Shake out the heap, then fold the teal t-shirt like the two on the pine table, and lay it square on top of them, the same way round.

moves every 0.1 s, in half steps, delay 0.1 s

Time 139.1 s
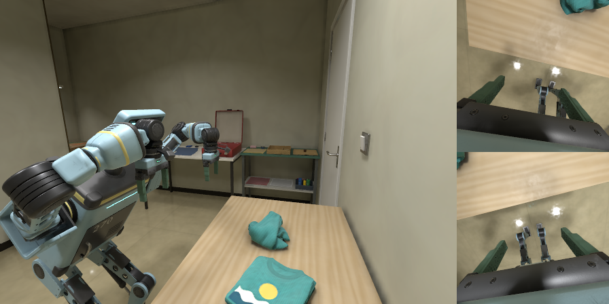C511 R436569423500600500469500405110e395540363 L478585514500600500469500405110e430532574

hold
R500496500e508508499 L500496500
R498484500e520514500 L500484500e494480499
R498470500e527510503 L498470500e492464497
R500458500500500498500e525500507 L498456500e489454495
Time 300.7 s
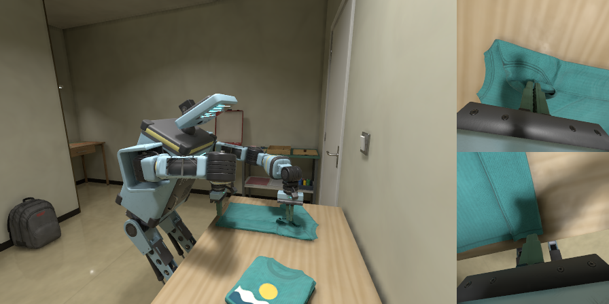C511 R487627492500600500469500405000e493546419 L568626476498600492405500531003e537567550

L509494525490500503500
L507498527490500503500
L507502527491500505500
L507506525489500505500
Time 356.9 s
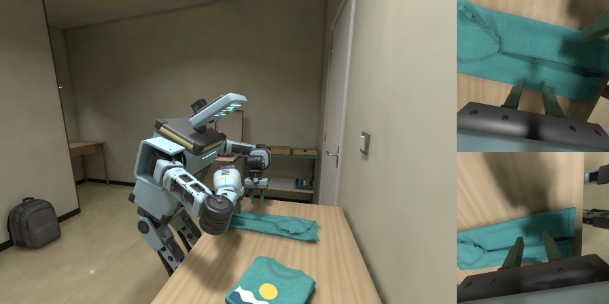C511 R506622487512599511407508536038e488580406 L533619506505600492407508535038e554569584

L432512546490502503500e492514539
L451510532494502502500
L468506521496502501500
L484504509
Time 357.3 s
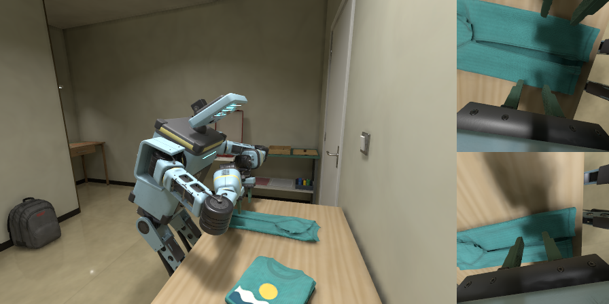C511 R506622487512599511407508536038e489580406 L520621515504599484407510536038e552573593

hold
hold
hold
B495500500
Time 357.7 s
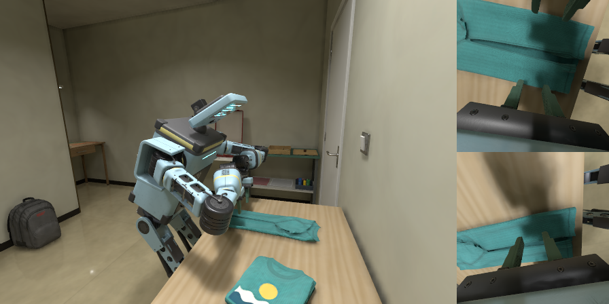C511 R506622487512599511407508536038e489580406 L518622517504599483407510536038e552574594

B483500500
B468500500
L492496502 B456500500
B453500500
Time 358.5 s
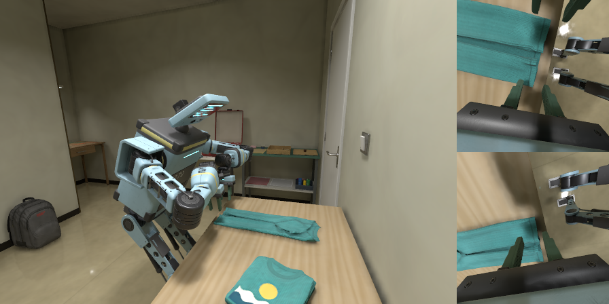C511 R482621495513599510407508536038e466580413 L494622524504599483407510536038e529573601

hold
hold
hold
hold
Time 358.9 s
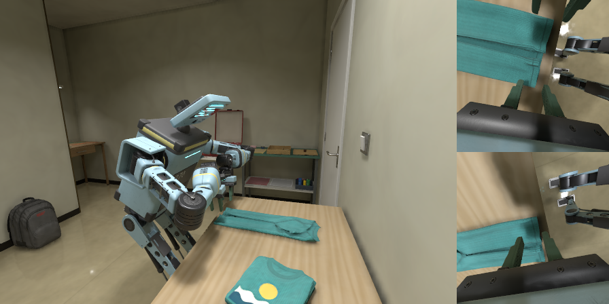C511 R484622494512599511407508536038e467580413 L496622524504599484407510536038e530573601

hold
R500512500 L500510500
R499522502 L500522500
R499534504 L500532500
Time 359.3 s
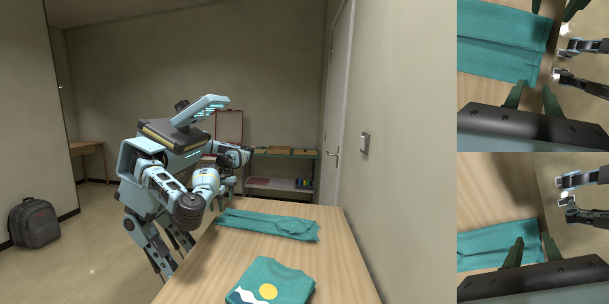C511 R483623495512599510407508536038e466580413 L496623524504599484407510536038e530574601

R501540504 L500538500
R499542504 L500542500
R499540502 L500540500
R499536502 L500534500
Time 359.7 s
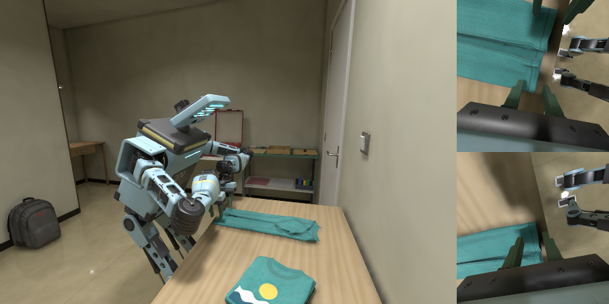C511 R483632496512599510407508536038e464585414 L496632524504599484407510536038e528579602

R501528502 L500526500502500499500
R499514502 L500514500
hold
R500500500
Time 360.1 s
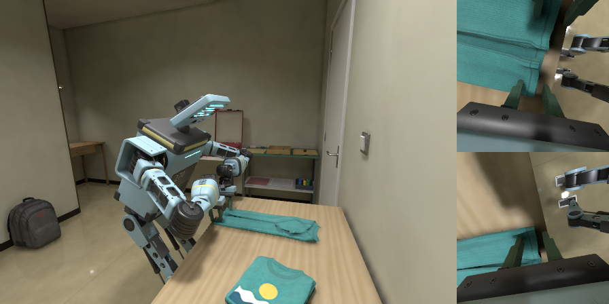C511 R483637496512599510407508536038e463588414 L496636524504599484407509536038e527582602

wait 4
R502500501
hold
hold
hold
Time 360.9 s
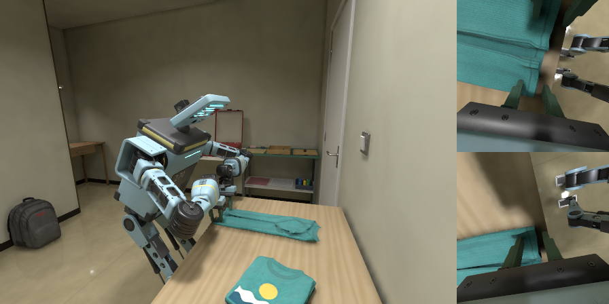C511 R483637496512599510407508536038e463588414 L496636524504599484407509536038e527582602

L500502500
R500502500 L500504500
R500504500 L500504500
R500506500 L499504498
L499506498
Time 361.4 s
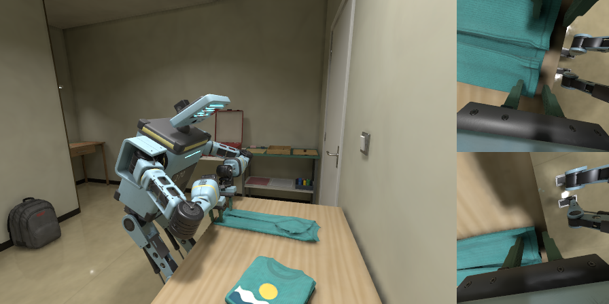C511 R484637496513599510407508536038e463589414 L496637524504599484407510536038e527582602

R502504499
R502504499 L500504500
R500506500 L500504500
L500506500
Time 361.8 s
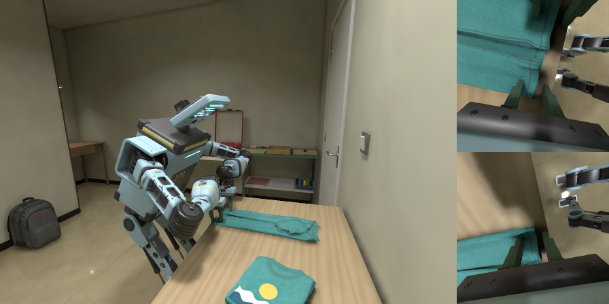C511 R484638496513599510407508536038e463589414 L496638524504599484407509536038e527583602

R500504500
R500504500
hold
hold
R500504500
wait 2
R504504499500500500490 L503504497500500500490
R508504498 L507504496
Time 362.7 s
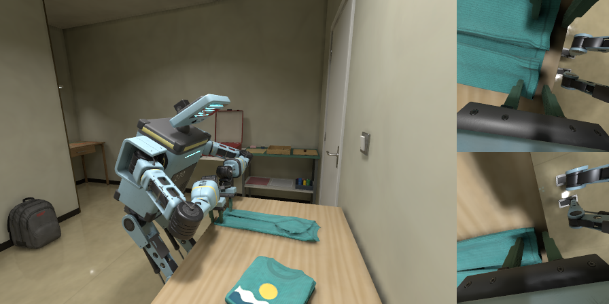C511 R484638496513599510407508536038e462589414 L496638524504599485407509536038e527583602

R510504497 L509504495
hold
hold
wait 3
R504504499500500500490 L504504499500500500490
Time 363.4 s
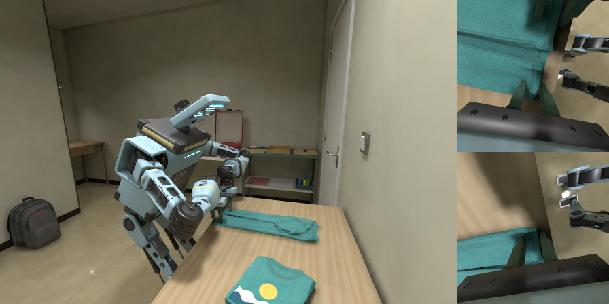C511 R485638496513599510407508536028e463589414 L497638523504599484407510536028e527582602

R509504495 L510504497
R509504495 L510504497500500500493
R503504497501500502497
hold
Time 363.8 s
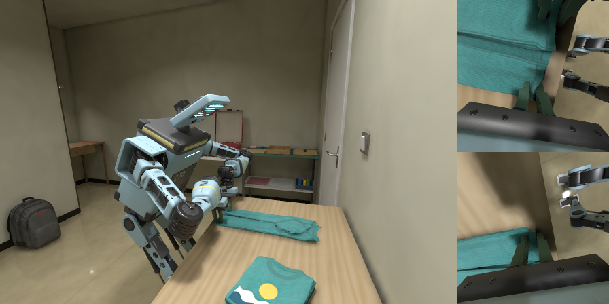C511 R486638495513599510407509536015e463589414 L498638522505599484407510536015e527582602

hold
R500504500
hold
L502504501501500502503
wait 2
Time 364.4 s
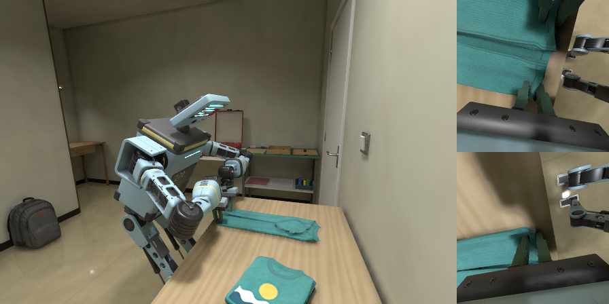C511 R486638495513599511407508536015e462588414 L498638522504599484407509536017e527582602

L500504500
R504504499500500500492 L504504499500500500491
R509504495500500500492 L510504497500500500491
R509504495500500500493 L510504497500500500495
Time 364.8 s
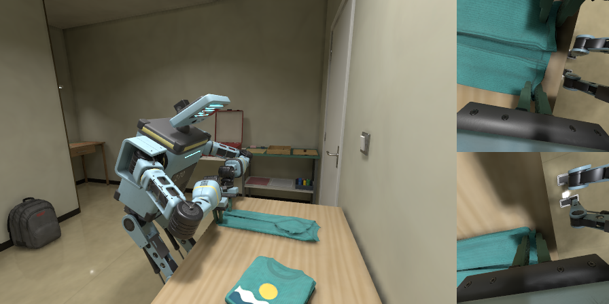C511 R487638495513599510407509536008e463588414 L499638522504599484407510536008e527582602

hold
R504504499
hold
hold
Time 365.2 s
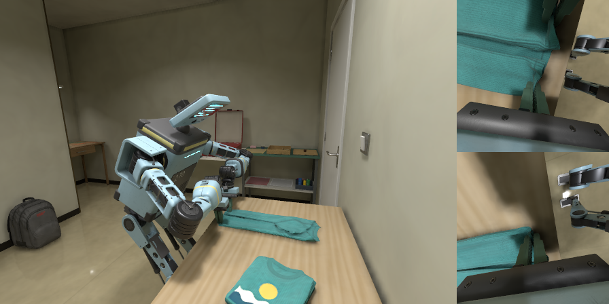C511 R487638495513599510407508536006e462588414 L499638522504599484407510536004e527582602

hold
L502506499500500500490
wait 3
R502496499 L501498502
R502488499 L502490501
R502478499 L502478499
R500468500500500500495 L502468499502498499500
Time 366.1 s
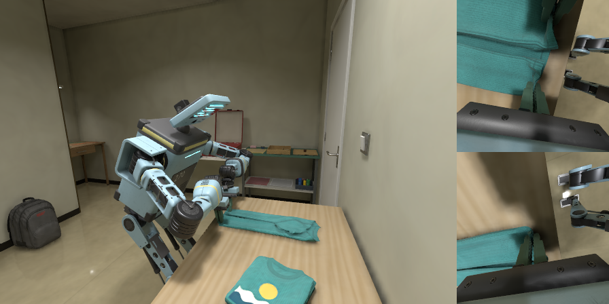C511 R488637495513599511407508536005e463588413 L500637522504599484407510536003e527581603

R500464500 L500466500
R500464500 L499466498501500502500
R502464499 L502466499
R502466501 L500466500
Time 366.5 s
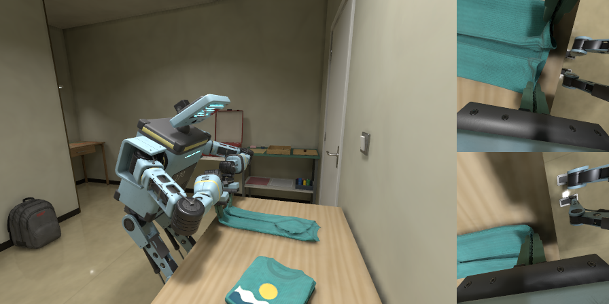C511 R488630494513599511407508536003e465584413 L500630522504599484407509536003e528578602

R500472500 L500474500
R500480500 L500482500
R500490500 L500490500
hold
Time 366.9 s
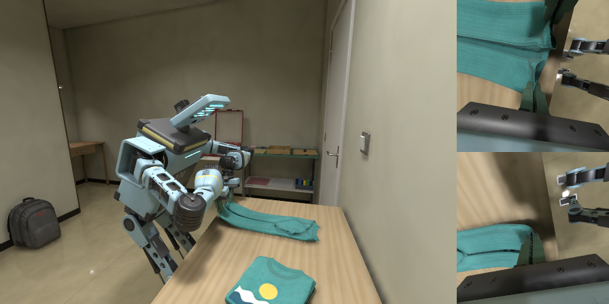C511 R488624495513599511407508536003e466581413 L500624522503599484407509536003e529575601

hold
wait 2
R500494500 L500494500
R502486499 L500486500
R502474499 L501472498
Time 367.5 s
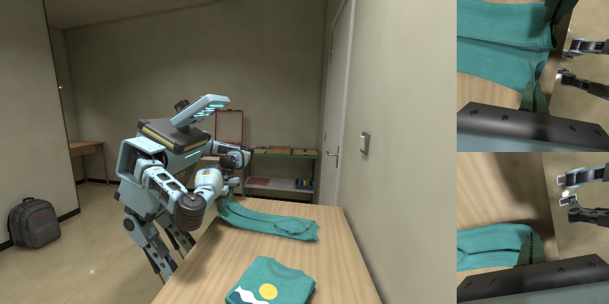C511 R488623495513599511407508536003e467581414 L500623522503599484407509536003e529574601

R502464499 L501462498
R504454499501502502500 L504454499
R504450499 L504450499
R506450498 L505448496e509460493
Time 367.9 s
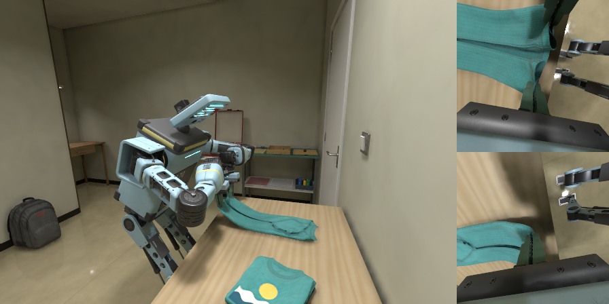C511 R489615494512599511407508536003e469577414 L500615522503599484407509536003e531570600

R507448496 L507448496e507462494
R511448495 L511446495
R515448494501500502500e508460500 L515448494501500502500
R519454493e507450496 L521454492
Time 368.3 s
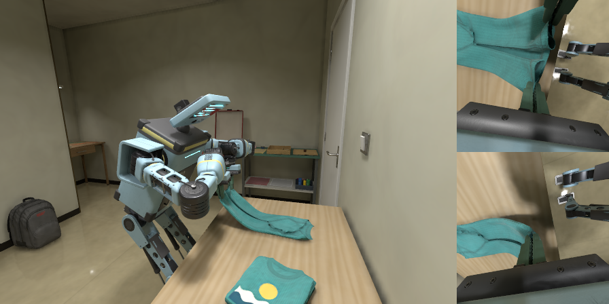C511 R490604494512599511407507537003e471570414 L502603521503599484407509536003e532562599

R523458492501500502500e505446495 L525458491501500502500
R528464488501500504500e500460494 L528466488501500504500
R534470487501500504500 L534470487
R539478485501500504500 L539478485501500502500
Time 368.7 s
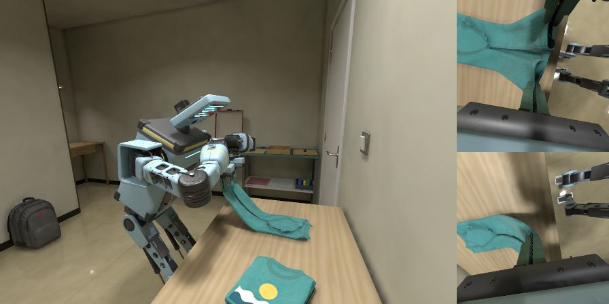C511 R495594492510599511407505537003e472560413 L507594519501599485407507536003e532558598

R539482485 L539482485501500502500
R530488490501500502500 L530490490501500502500
R519494493 L519494493
R509498495 L509498495
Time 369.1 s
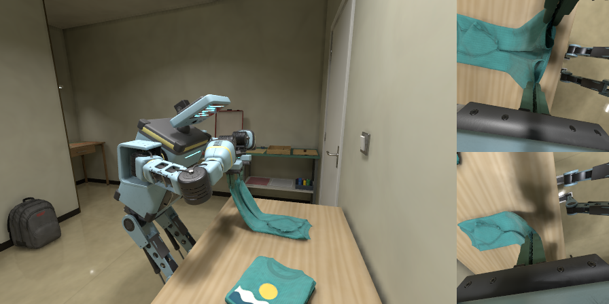C511 R503590489507599512407502537003e472558413 L515590516499599486407505536003e533556597

L504500499500500500500
hold
hold
hold
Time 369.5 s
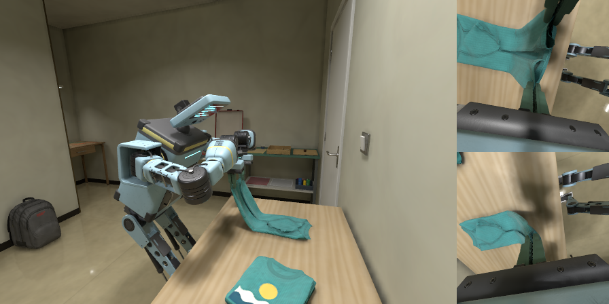C511 R504590488507599512407503537003e472558413 L516590515499599486407504536003e533556596

B501500500
B510500500
L500500500 B525499500
B539498500
B549497500
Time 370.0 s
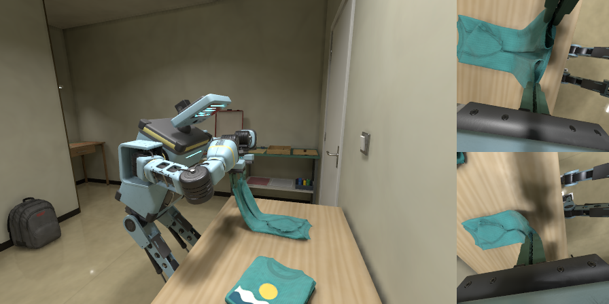C511 R507590487508599512407503537003e477558411 L519589514500599485407505536003e537556595

B552497500
B546498500
B533498500
R495498504 B516499500
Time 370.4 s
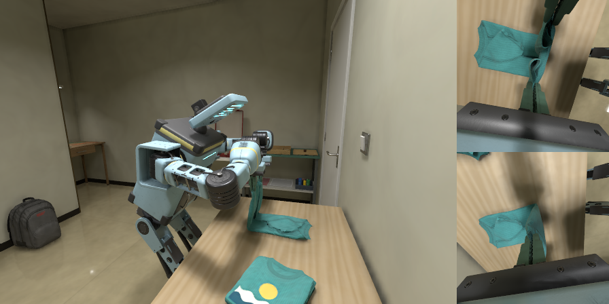C511 R529590478507599512407502537003e496558404 L541590506499599486407504536003e557556587

hold
hold
hold
hold
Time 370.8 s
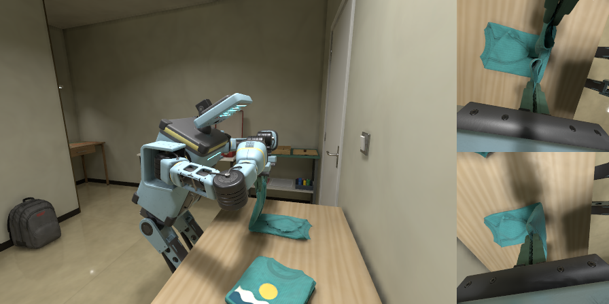C511 R532590477507599512407503537003e500558402 L543590505499599486407505536003e561556586

hold
hold
hold
hold
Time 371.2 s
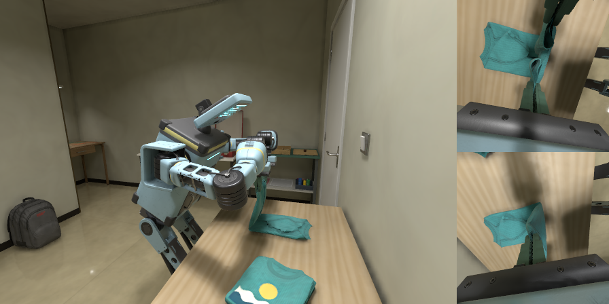C511 R532590477507599512407502537003e500558402 L544590505499599486407504536003e560556586

hold
hold
hold
R502500499 L502500499
R506498498 L506500498
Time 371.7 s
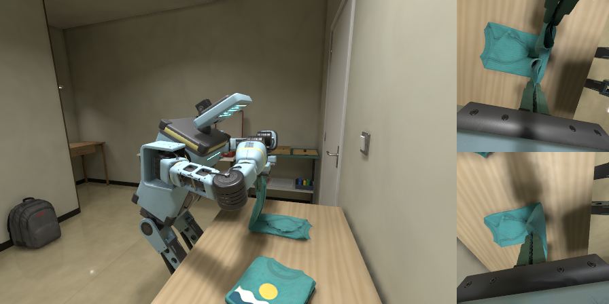C511 R532590477507599512407503537003e500558402 L544590505499599486407504536003e560556586

R512498497 L512498497
R517498493501500502500 L515498494501500502500
R523498492501498502500 L521498492
R528498490 L526498491501500502500
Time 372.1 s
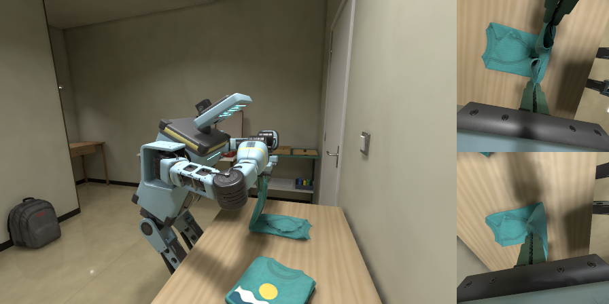C511 R534590477507599512407502537003e500558402 L546590504499599486407504536003e560556585

R534498488502498501500 L532498489501498504500
R538498487 L538498487
R544502486501500504500 L542502486501500504500
R547506483501500504500 L546506485501500504500
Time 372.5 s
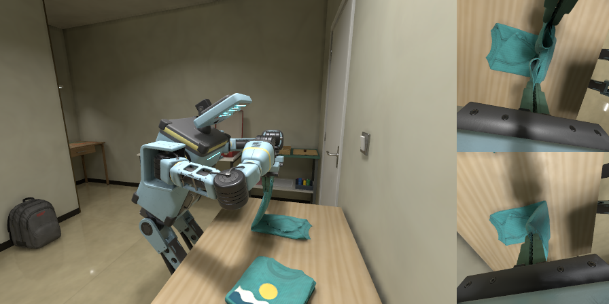C511 R541590474505599513407500535003e501558403 L553589502496599487406501535003e561556583

R547512483501500504500 L548514485501500504500
R546516485501500504500 L545518483501500504500
R546520485501500504500 L543522484501500504500
R544524486501500504500 L542526486501500504500
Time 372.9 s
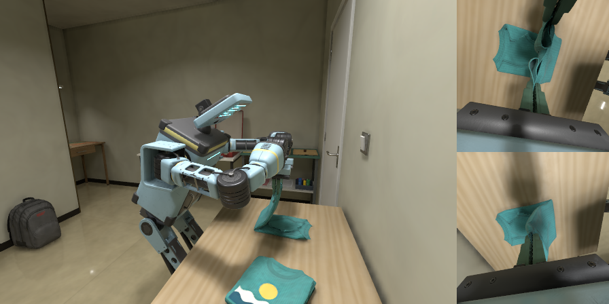C511 R552592471502599514407496535003e503559406 L563592498493599488407497536003e561557580

R542530486501500504500 L540530487501500504500
R540532487504500505500 L538532487501500504500
R536534488504500505500 L536534488502498506500
R536536486502500506500 L536536488502498506500e498508478
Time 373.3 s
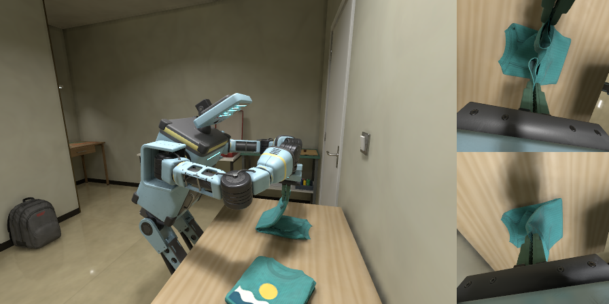C511 R561598468498599516407492535003e505561409 L571598495489599489407494536003e561560575

R534536488501500504500 L534538488501500504500e498506478
R534538488501500504500 L532538489501500504500
R532540489502500506500 L530540490502500506500
R530540490502500506500 L528542490502500506500
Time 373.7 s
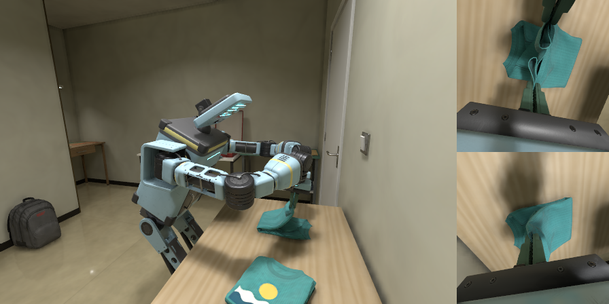C511 R568606465494598517407488535003e508564414 L579606493485598490407489535003e560562570

R526542491502500506500 L525546491502500506500
R525546491502500506500 L521546492502500506500
R521548494502500506500 L519546495502500506500
R517548495501500504500 L517548495504500505500
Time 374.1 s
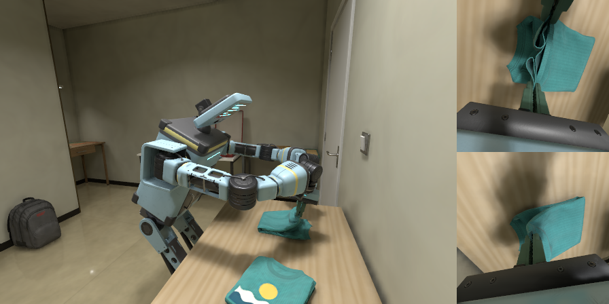C511 R574616463489598518408483535003e511567419 L584616491480598491408484535003e559566564

R513544496501500504500 L513546494
R510542497 L509542495501500502500
R507536496 L506536498
R506532498501500502500 L504532499501500502500
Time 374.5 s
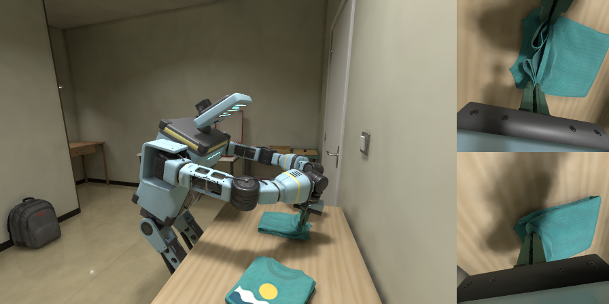C511 R577626462486597519408480535003e513571425 L587626490477597493408481535003e557570558

R504526499 L502526499
R502520499 L502520499
R500514500 L502514499
R500508500 L500508500
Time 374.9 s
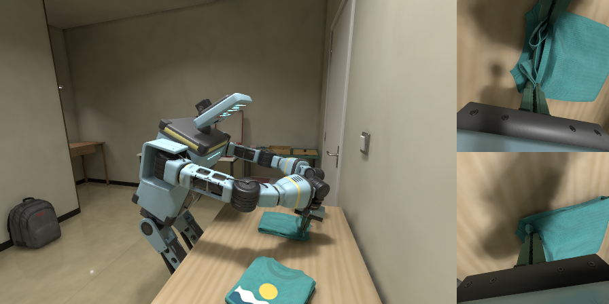C511 R578632462485597519409479535003e513573427 L588632489477597493408480535003e556573556

R500504500 L500504500
hold
L500500500501500502500
hold
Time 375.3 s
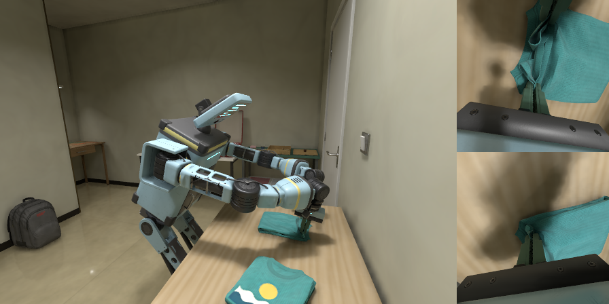C511 R578633462485597519409479535003e513573427 L588633489477597493408480535003e555574555

L500500500
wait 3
R498500501
L499500502
hold
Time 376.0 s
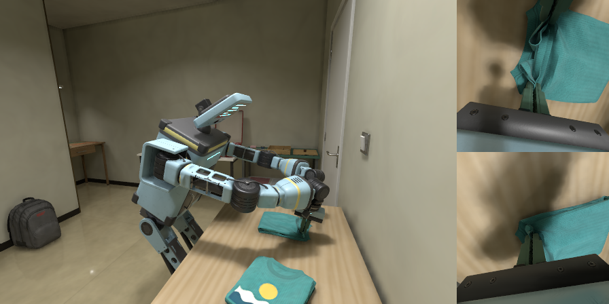C511 R578633462485597519409479535003e513573427 L588633489476597493408480535003e555573555

hold
hold
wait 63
R504500499501500502517 L504500499500500500517
R506498498 L505500496
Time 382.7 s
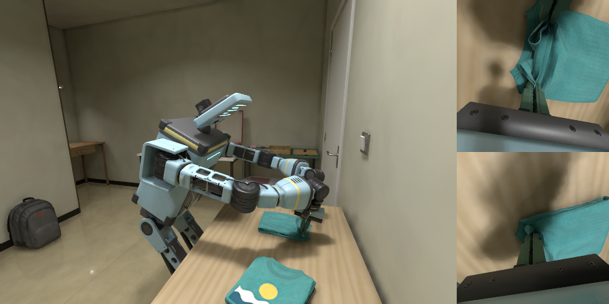C511 R578633462485597519409479535003e513574427 L588633490476597493408480535003e555574555

R508498498500500500500 L507500496
R507498496 L508500498
hold
L502498499
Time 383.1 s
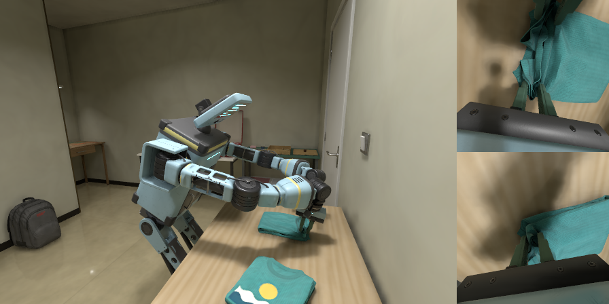C511 R579633461485597520409479535020e514573429 L590633489476597493408480535020e555573553

hold
hold
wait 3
R506500498499500498500 L504500499499500498500
R512500497499500496500 L510498497499500496500
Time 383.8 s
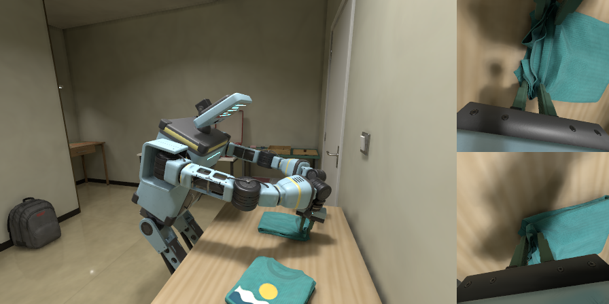C511 R579633461485597519409479535020e514573429 L590633489476597493408480535020e555573553

R517496495498500494500 L517496495498500494500
R521494492497500490500 L521494492497500490500
R523492492497500488500 L523492492497500488500
R520492490495500491500 L522490496499500490500
